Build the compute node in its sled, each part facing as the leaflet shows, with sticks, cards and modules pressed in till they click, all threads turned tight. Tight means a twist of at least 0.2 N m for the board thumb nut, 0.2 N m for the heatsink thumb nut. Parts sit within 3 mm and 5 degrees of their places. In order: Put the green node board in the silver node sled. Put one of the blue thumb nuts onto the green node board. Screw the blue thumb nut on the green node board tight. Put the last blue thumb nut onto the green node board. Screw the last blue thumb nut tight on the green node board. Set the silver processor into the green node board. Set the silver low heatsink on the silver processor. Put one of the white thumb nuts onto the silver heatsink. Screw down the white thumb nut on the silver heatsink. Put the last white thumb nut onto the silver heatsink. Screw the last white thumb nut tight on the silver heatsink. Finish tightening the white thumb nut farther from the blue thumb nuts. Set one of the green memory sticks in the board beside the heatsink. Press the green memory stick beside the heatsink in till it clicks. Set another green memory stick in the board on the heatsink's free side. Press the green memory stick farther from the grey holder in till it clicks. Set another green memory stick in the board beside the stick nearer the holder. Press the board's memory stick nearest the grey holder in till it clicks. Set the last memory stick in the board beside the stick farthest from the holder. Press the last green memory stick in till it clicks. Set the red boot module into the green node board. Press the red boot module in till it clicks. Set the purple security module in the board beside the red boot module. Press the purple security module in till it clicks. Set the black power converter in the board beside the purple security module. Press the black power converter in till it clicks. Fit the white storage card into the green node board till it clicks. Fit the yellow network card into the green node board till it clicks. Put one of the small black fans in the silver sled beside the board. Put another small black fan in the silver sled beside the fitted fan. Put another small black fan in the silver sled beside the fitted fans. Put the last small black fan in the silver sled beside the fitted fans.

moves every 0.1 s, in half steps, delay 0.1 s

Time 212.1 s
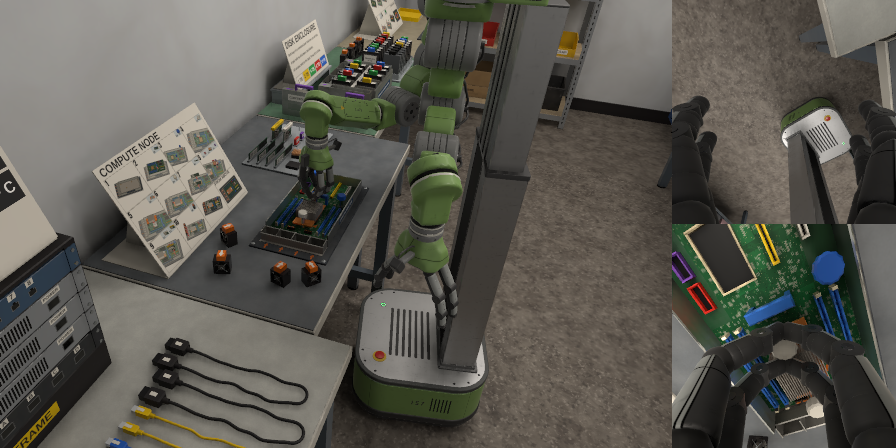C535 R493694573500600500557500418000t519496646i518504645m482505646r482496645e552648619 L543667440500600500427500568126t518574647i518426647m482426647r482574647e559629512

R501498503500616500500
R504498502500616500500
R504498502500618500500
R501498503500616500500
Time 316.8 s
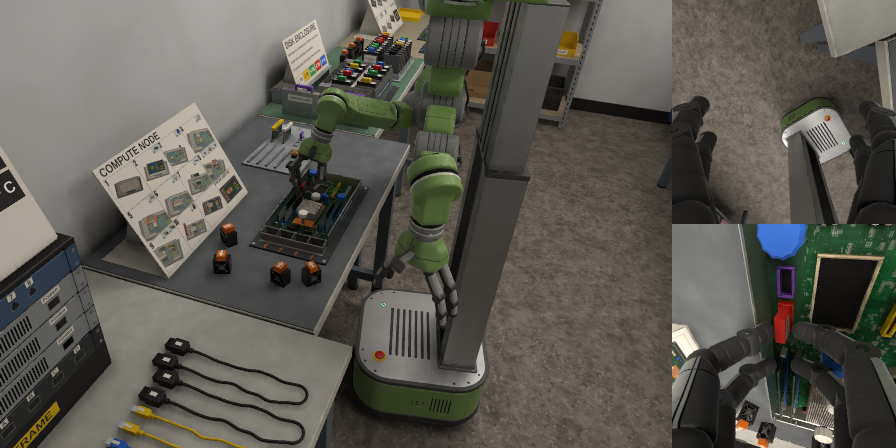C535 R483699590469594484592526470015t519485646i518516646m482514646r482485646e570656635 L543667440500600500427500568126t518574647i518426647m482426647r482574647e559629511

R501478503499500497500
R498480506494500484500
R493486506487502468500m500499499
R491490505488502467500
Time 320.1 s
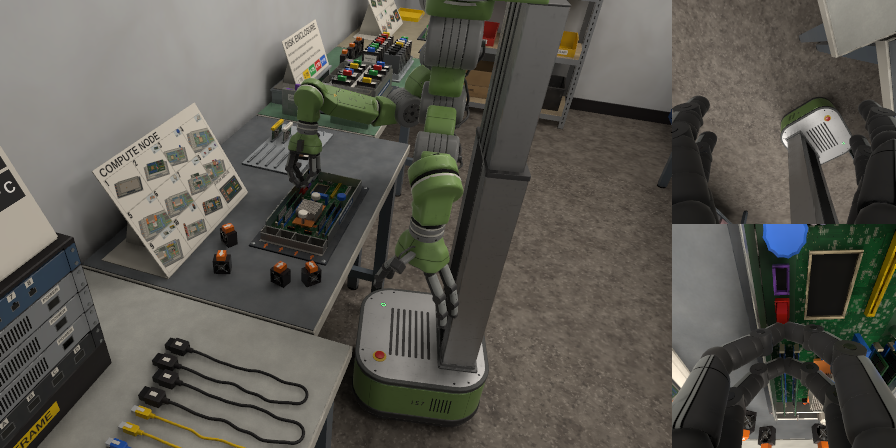C535 R482697591492597477595500467000t518495645i518505646m482504645r482496645e558653632 L543667440500600500427500568126t518574647i518426647m482426647r482574647e559629511

R504464502t500533475
R506486501
R502496501
hold
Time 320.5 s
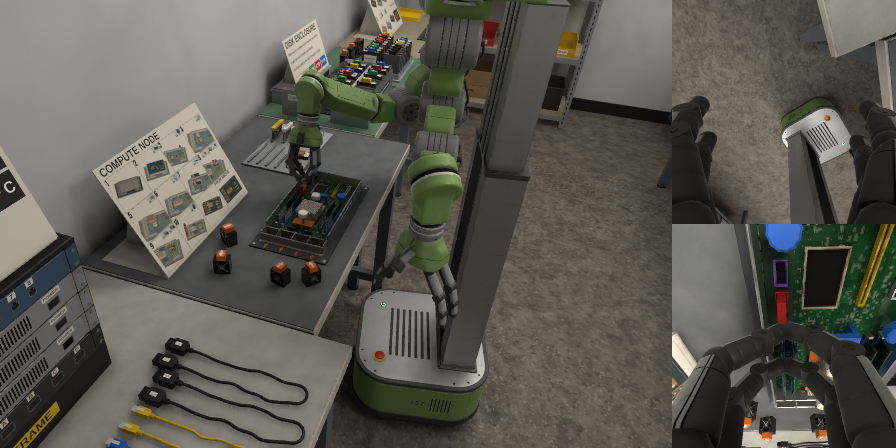C535 R483691591492597476595500467000t518497645i518506646m482504645r482496645e557652632 L544667440500600500427500568126t518574647i518426647m482426647r482574647e559629512

hold
hold
Rt500532475i500455458m500456460r500544460
R502490505t500526481i500460468m500462469r500538470
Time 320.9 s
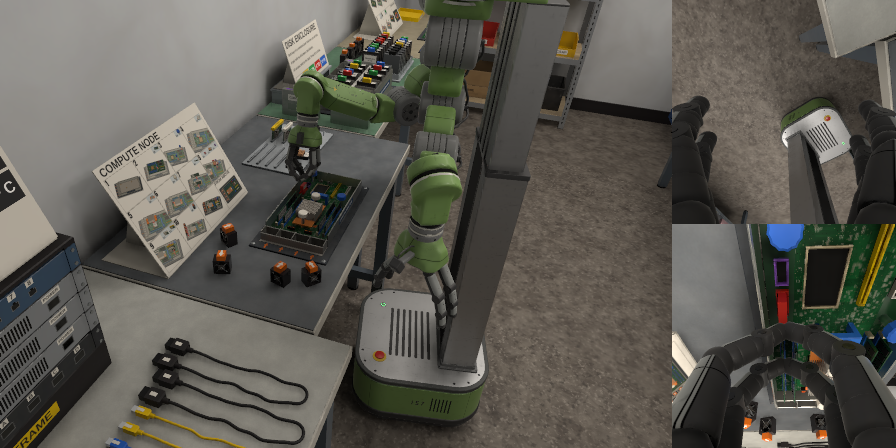C535 R482691591492597476595500467000t518497645i518506646m482504645r482496645e557652631 L543667440500600500427500568126t518574647i518426647m482426647r482574647e559629511

R499476508t500520486i500467476m500469477r500531478
R488470528499500502500t501517488i500471480m500473481r500527481
R474476561500500504500t500505495i500487491m500488492r500511492
R463484586500500504500t500490500i500507500m500508500r500492500
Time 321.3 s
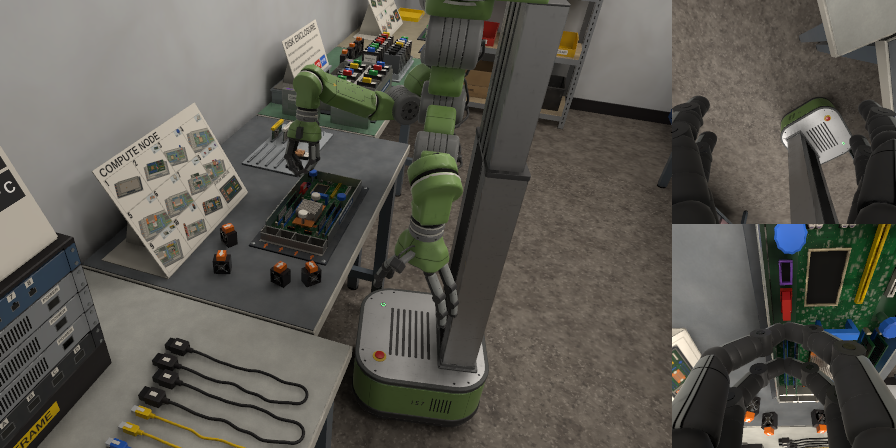C535 R481687593491597476595501467000t518496644i518505645m482505645r482495645e556650632 L543667440500600500427500568126t518574647i518426647m482426647r482574647e559629511

R460494598499500506500t500485501i500515502m500515502r500485502
R461498601501500507500t500487502i500515503
R466500603501502507500t500493502i500510502r500491502
R470498605501502507500t500499501i500503501m500503501r500497501
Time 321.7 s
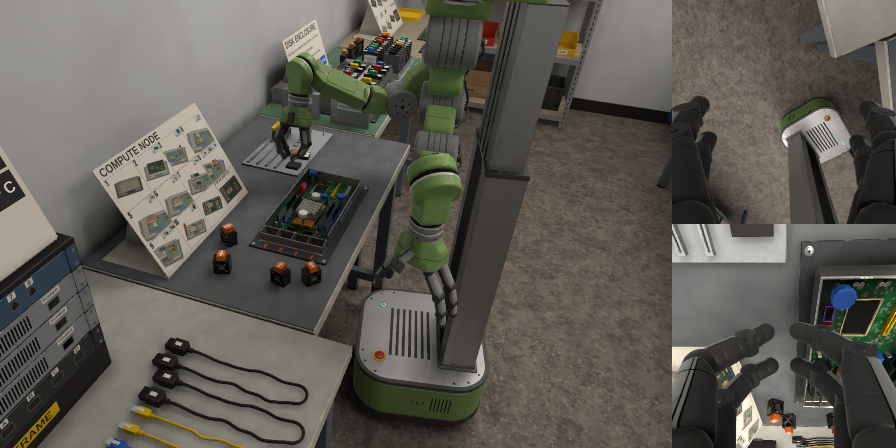C535 R472686613487596476594504467017t518482645i518515646m482516646r482484646e553649636 L543667440500600500427500568126t518574647i518426647m482426647r482574647e559629511

R478498606503500508500r500500501
R486498607503500508500t500502500i500499500m500499500r500501500
R495500609501502507500i500498500m500498500r500502500
R505500609501502507500
